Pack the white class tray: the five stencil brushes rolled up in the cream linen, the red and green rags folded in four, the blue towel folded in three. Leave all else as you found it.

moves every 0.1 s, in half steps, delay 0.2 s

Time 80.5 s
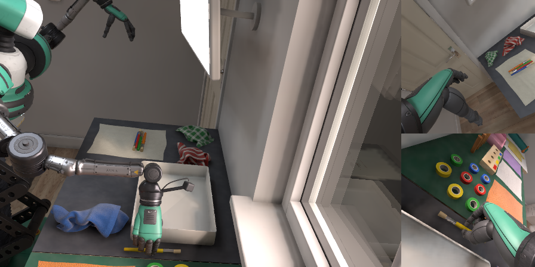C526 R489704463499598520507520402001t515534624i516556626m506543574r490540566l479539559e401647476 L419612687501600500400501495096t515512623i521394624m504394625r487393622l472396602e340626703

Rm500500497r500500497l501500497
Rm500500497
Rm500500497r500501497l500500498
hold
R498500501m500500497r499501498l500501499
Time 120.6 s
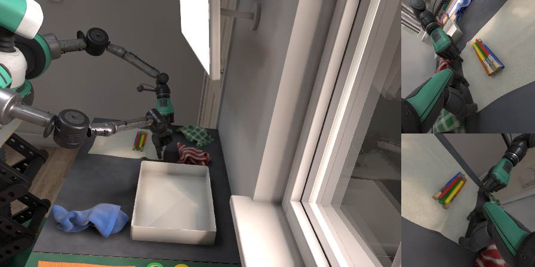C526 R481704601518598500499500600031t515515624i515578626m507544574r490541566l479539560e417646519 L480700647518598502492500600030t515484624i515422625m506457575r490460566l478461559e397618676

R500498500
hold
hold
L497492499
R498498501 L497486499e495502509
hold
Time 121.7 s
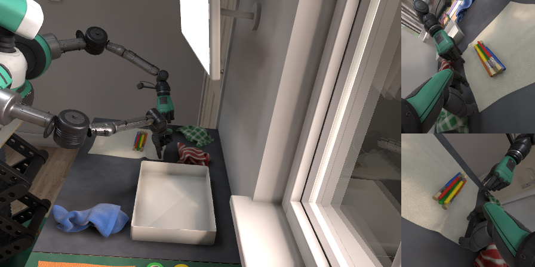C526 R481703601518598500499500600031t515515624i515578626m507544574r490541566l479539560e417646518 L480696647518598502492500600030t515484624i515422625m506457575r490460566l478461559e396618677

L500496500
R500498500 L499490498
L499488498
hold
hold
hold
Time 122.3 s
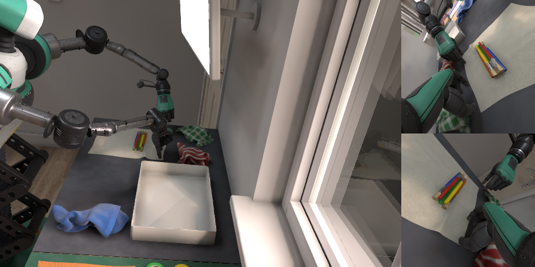C526 R481703601518598500499500600031t515515624i515578626m507544574r490541566l479539560e417646518 L480695647518598502492500600030t515484624i515422625m506457575r490460566l478461559e396617677

L493478503498498501500
L484458507498496501500
L476450509500496500500
R498498501 L469456510500496500500
L460468514499494503500
L448480517499494503500
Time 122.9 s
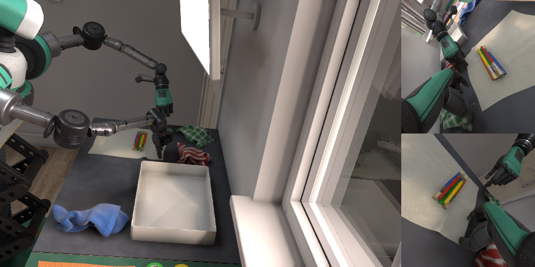C526 R481703601518598500499500600031t515515624i515578626m507544574r490541566l479539560e417646518 L477688649518598502489500599030t515484624i515422625m506457575r490460566l478461559e392613681

L432486520500492500500
L417486520500492500500
L406488521499492503500
L402490521499492503500
L404492520499492503500
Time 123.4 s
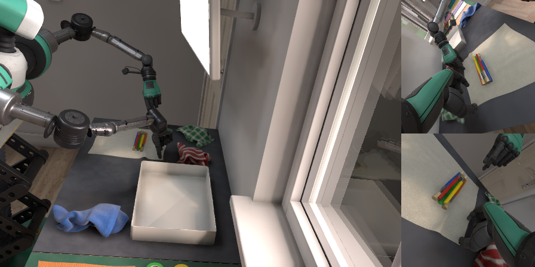C526 R481703601517598500499500600031t515515624i515578626m507544574r490541566l479539560e417646518 L461682653518598503483500599030t515485624i515422625m506457575r490460566l478461559e374608693

L408492520499494503500
L420494517501494502500
L438496513501494502500
L464498508e461558500
hold
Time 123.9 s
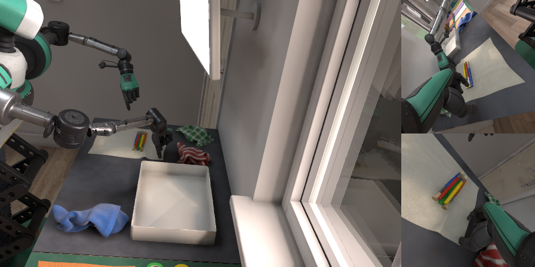C526 R481703601518598500499500600031t515515624i515578626m507544574r490541566l479539560e417646518 L437679659518598504476501597030t515485624i515422625m506457574r490460566l478461559e346625703

hold
hold
hold
hold
L498498501
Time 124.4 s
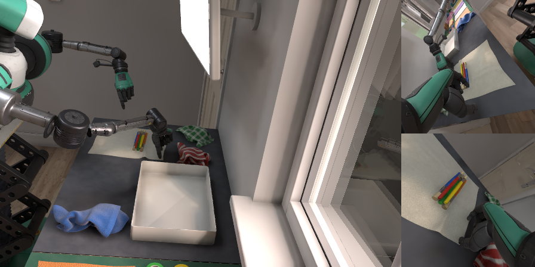C526 R481703601518598500499500600031t515515624i515578626m507544574r490541566l479539560e417646518 L432679660517599504474500597030t515485624i515422625m506457574r490460566l478461559e341632703

L498498501
hold
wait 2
L500500504
L503502512499498498500
L506502519497494499500e495516498
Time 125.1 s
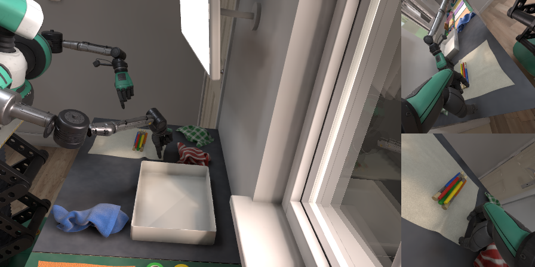C526 R481703601518598500499500600031t515515624i515578626m507544574r490541566l479539560e417646518 L432679660516599504474500597030t515485624i515422625m506457574r490460566l478461559e341632703

L511504524497492499500e495520498
L514508531497492497500e498524496
L516512535495490498500e500528496
L518514536493490499500e502532495
L519518533493490499500e507538492
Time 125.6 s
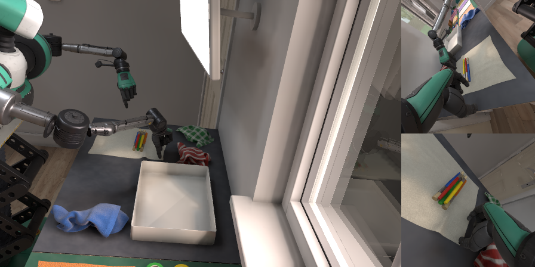C526 R481703601518598500499500600031t515515624i515578626m507544574r490541566l479539560e417646518 L435681667518598503469503595030t515485624i515422625m506457574r490460566l478461559e340636702

L522522529493492499500e511542491
L526526523493494499500e518544487
L533530514493496499500e526544486
L537530503491498500500e535542484
L541530492491500500500
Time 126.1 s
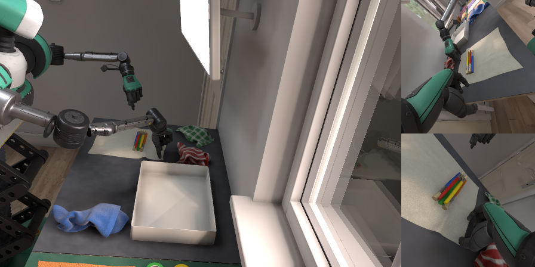C526 R481703601518598500499500600031t515515624i515578626m507544574r490541566l479539560e417646518 L441687674518598496462511592030t515485624i515422625m506457574r490460566l478461559e342647700

L546526481494504501500
L550524470496506500500e559528475
L553518463496510500500e563518474
L554512455500512500500e567510474
L555506451502514499500e569504473
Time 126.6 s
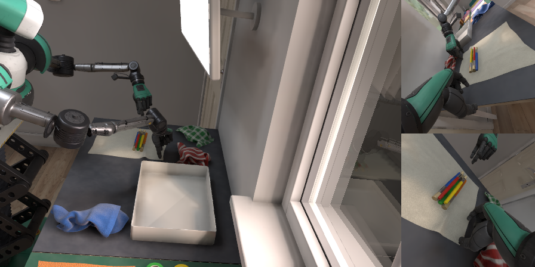C526 R481703601518598500499500600031t515515624i515578626m507544574r490541566l479539560e417646518 L453694669517598489465517592030t515485624i515422625m506457574r490460566l478461559e355657694

L555498451504516498500e568498471
L551490453508516498500e566488472
L548484456510514498500e563482474
L543480460510514498500e556478474
L539478465512514497500e550476475
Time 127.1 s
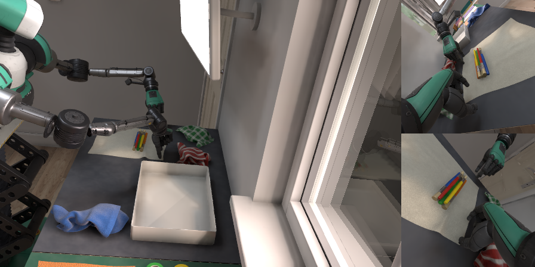C526 R481703601518598500499500600031t515515624i515578626m507544574r490541566l479539560e417646518 L468695657515598490478513597030t515485624i515422625m506457574r490460566l478461559e374657687

L535476471512512497500e543474478
L528478479512510497500e536474482
L523480483510508498500e528478485
L518482487508506498500e520482486
L511488491e514488492
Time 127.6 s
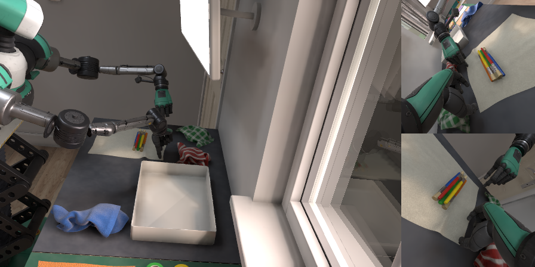C526 R481703601518598500499500600031t515515624i515578626m507544574r490541566l479539560e417646518 L478689649516599499490503599030t515485624i515422625m506457574r490460566l478461559e388651680

L505492496502502499500
hold
L500498500
hold
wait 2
L500502500
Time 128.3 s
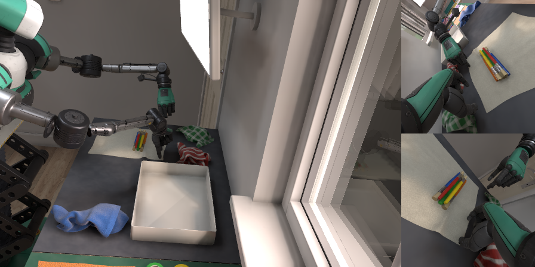C526 R481703601518598500499500600031t515515624i515578626m507544574r490541566l479539560e417646518 L480687648517599501492500600030t515485624i515422625m506457574r490460566l478461559e391648678

L500514500
L498526501
L498534501
L500536500
L499536498
L500530500
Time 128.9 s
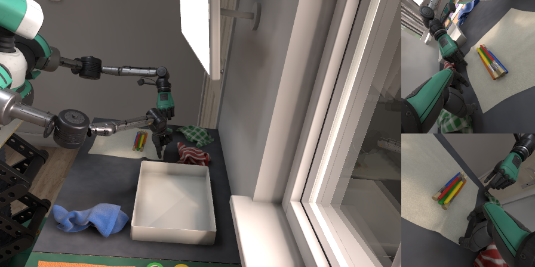C526 R481703601518598500499500600031t515515624i515578626m507544574r490541566l479539560e417646518 L480693648517599501492500600030t515485624i515422625m506457574r490460566l478461559e391650678

L500516500
hold
L497498499502500499500
L498500501
hold
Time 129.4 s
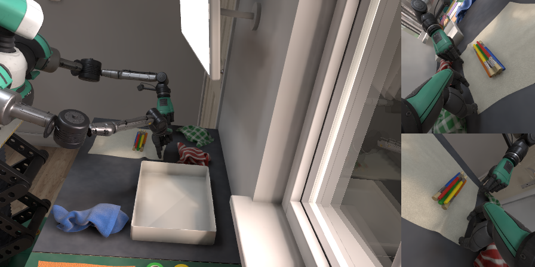C526 R481703601518598500499500600031t515515624i515578626m507544574r490541566l479539560e417646518 L480698648517599501492500600030t515485624i515422625m506457574r490460566l478461559e391652676

hold
R500500500 L502504499
R500502500 L503512501
R500504500 L503516501
R500506500 L503518501
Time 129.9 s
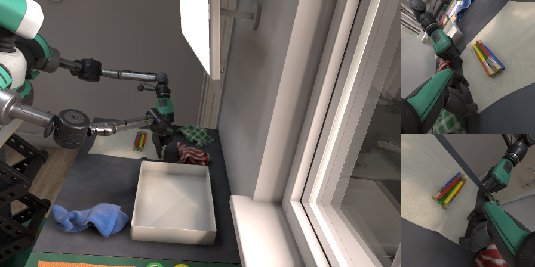C526 R481703601518598500499500600031t515515624i515578626m507544574r490541566l479539560e417646518 L480699648517598502492500600030t515485624i515422625m506457574r490460566l478461559e391652676

R498506501 L503516501
L501514502
L501508502
hold
Ri500500499
